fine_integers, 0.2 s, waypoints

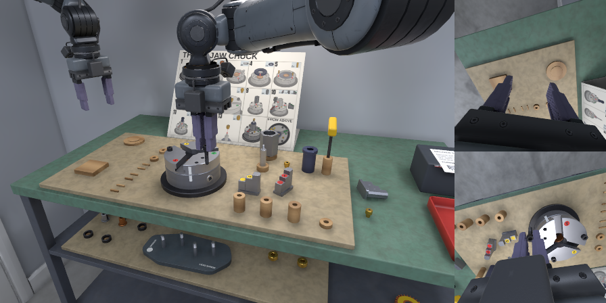R 195 -57 143, 0 0 -100, 3 100 0, 12. L 331 330 160, 0 0 -100, 91 -40 0, 62. Base. Camera -302 -285 382, 85 31 -43, 33 -94 -2
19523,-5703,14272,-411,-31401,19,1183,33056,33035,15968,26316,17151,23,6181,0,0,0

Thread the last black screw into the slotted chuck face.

19923,-4504,14272,7332,-30539,23,4,33059,33034,15961,26317,17150,20,6181,-4,6,1
